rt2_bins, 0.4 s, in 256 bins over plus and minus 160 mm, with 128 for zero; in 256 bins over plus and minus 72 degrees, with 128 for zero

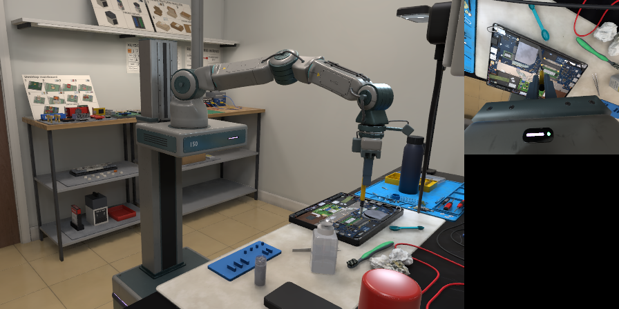R 752 70 130, 1 0 -100, 47 -88 1, 10. Base. Camera 1150 -848 409, -69 69 -23, 70 71 2

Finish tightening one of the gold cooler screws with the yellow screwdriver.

0 128 127 130 128 128 128 255 128 128 128
